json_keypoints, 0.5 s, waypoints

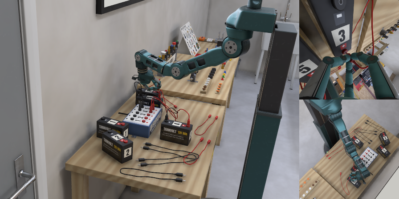R 516 -283 131, -47 -56 -68, -43 -53 73, 5, tips 0 -5 150, 12 7 151, -12 7 151. Base. Camera 19 1632 888, 25 -89 -39, -95 -30 6
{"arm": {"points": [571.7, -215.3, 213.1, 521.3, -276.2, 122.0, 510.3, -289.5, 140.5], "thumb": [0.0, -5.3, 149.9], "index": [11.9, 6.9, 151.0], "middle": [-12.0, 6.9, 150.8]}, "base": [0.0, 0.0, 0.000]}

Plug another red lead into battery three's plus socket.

{"arm": {"points": [571.2, -216.4, 209.4, 519.5, -278.4, 120.1, 510.9, -289.0, 134.7], "thumb": [0.0, -5.5, 150.6], "index": [-6.1, 2.9, 141.4], "middle": [7.0, 2.9, 140.2]}, "base": [-0.8, 0.0, 0.000]}
